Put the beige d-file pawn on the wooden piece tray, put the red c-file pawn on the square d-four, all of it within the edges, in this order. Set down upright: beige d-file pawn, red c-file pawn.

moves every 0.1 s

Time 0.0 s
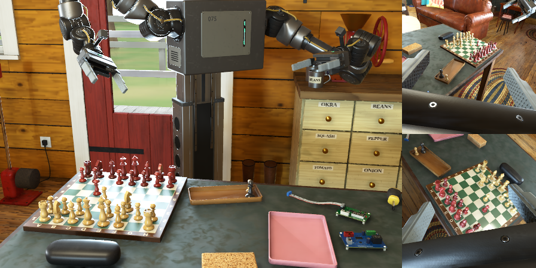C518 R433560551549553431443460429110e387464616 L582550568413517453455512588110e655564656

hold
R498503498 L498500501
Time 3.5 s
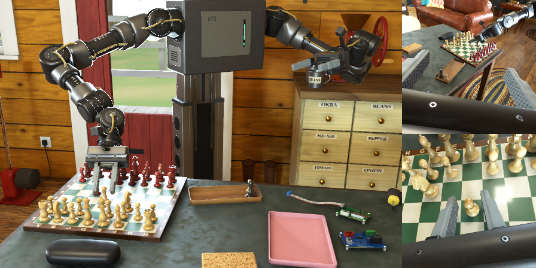C518 R435621497499565424400500501034e384549585 L582550568413517453455512588110e655564656

R500501500
hold
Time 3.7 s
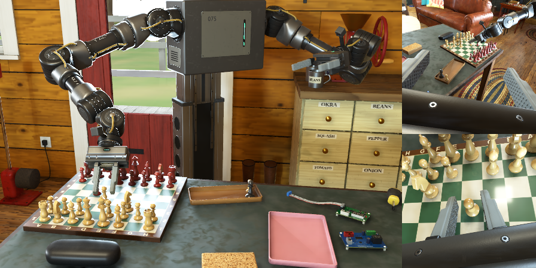C518 R435621497499564424400500501034e384549586 L582550568413517453455512588110e655564656

R500500500500500500466
hold
hold
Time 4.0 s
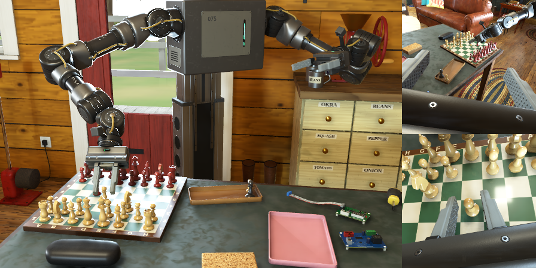C518 R435621497499564424400500501034e384549586 L582550568413517453455512588110e655564656

hold
hold
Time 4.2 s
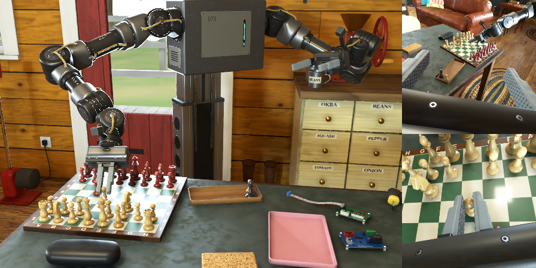C518 R435621497499564424400500501013e384549586 L582550568413517453455512588110e655564656

hold
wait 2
R501495501
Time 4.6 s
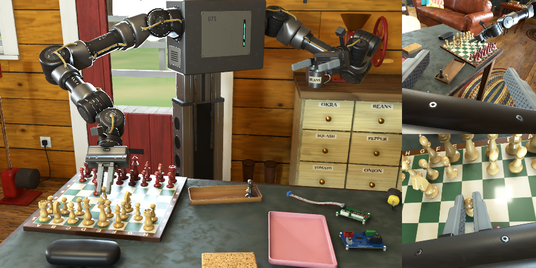C518 R435621497499564424400500501012e384549586 L582550568413517453455512588110e655564656

R503490501
R511481502500499500500
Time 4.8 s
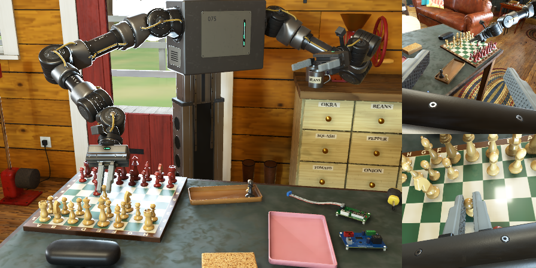C518 R435619497499564424400500501012e384548585 L582550568413517453455512588110e655564656

R522475504500498500500
R538475506500495500500
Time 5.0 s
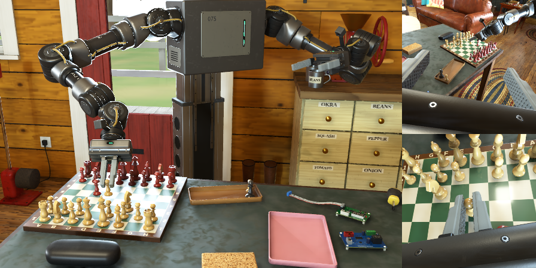C518 R438615498500564423400500500012e384547585 L582550568413517453455512588110e655564656

R552479509500492500500
R560486510501490500500
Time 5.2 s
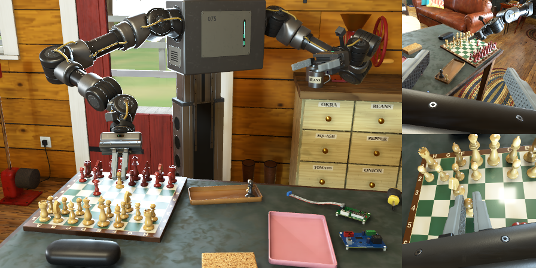C518 R448610499504564423400500495012e387550582 L582550568413517453455512588110e655564656

R562491511501490500500
R562496510500490500500
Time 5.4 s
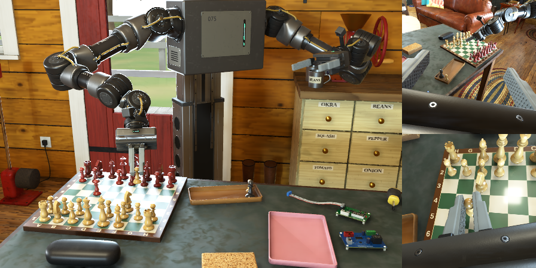C518 R460608501509565424401500488012e391555579 L582550568413517453455512588110e655564656

R562498510500490500500
R563500511500490500500
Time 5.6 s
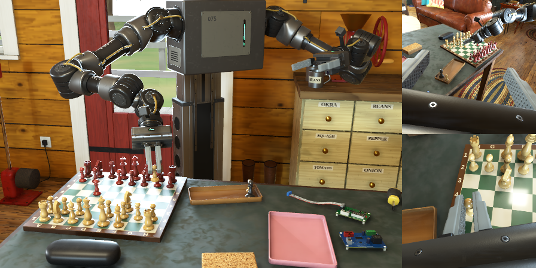C518 R472608503514565425402500482012e397560576 L582550568413517453455512588110e655564656

R564502511500490500500
R563505511500490499500
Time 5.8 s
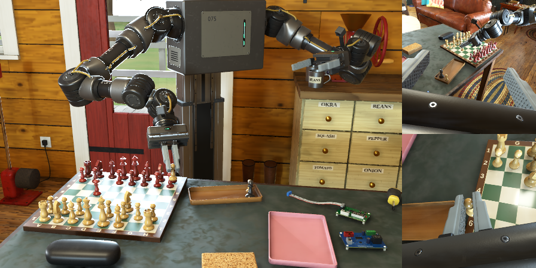C518 R484608505519565426403499475012e405566573 L582550568413517453455512588110e655564656

R561508511500490499500
R554514510500492500500
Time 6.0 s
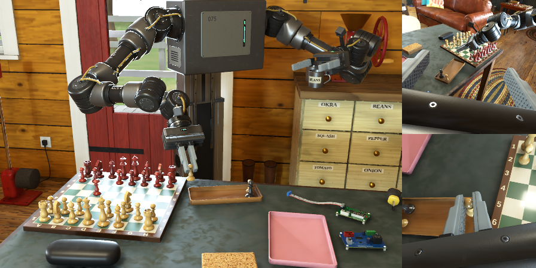C518 R496610507524565428405500469012e412571570 L582550568413517453455512588110e655564656

R545518508500494500500
R529520506
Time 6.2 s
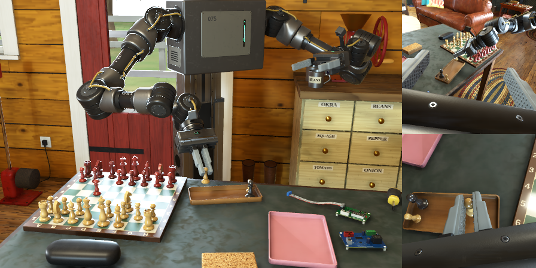C518 R505613508527565429406500465012e419575569 L582550568413517453455512588110e655564656

R514517503
R503510501
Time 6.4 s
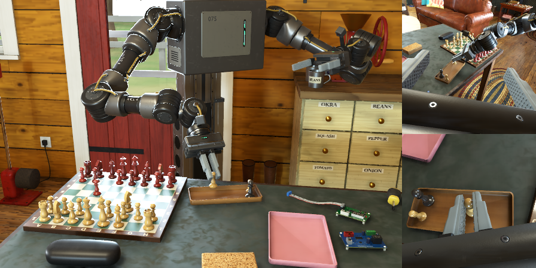C518 R509617509527565429407500464012e421577569 L582550568413517453455512588110e655564656

hold
R499500500
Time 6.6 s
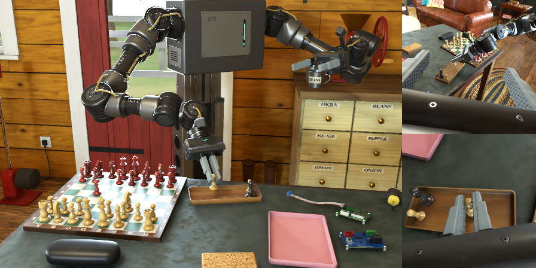C518 R509618509528565429407500464012e421577569 L582550568413517453455512588110e655564656

hold
hold
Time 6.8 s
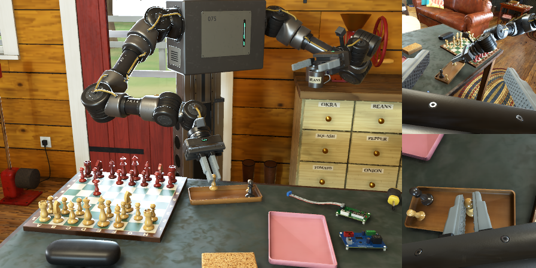C518 R509618509528565429407500464012e421577569 L582550568413517453455512588110e655564656

R500506499
R500512499
